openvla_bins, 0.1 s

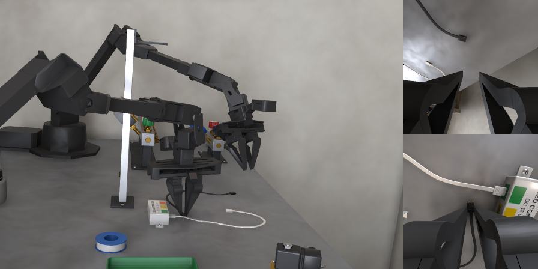R -39 157 989, -5 97 24, -93 4 -38, 9. L 113 73 1141, 22 96 -19, 71 -2 70, 24. Camera 361, 8 -98 -19

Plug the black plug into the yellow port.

127 127 127 128 128 129 0 128 128 128 128 128 128 92
